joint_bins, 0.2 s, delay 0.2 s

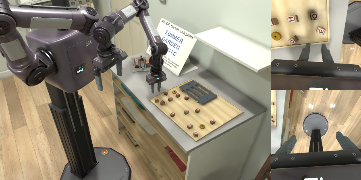R joints 160 21 -113 125 -51 55 -159, 306 -29 426, 0 0 -100, 0 -100 0, 110. L joints 41 98 -80 123 -53 -15 -101, 258 404 65, 0 0 -100, -54 -84 0, 30. Torso joints 819. Base. Camera 887 -611 1004, -48 62 -62, 81 59 -4

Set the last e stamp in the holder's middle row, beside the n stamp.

128 128 128 128 128 128 128 255 128 125 128 128 128 127 121 69 128 128 128 128
